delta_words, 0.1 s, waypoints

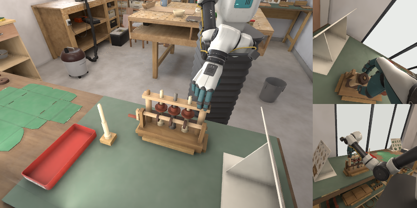R 181 378 458, 1 100 -1, -55 0 -83, 42, tips 15 18 124, 24 75 125, 6 75 125, -10 40 66, -22 40 58. Base. Camera 607, 0 65 76, 100 -1 0

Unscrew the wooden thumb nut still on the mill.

R right 1 near 2 tipaway 1 cw 43t500499500m500500500r500500499l501499501 B500500500
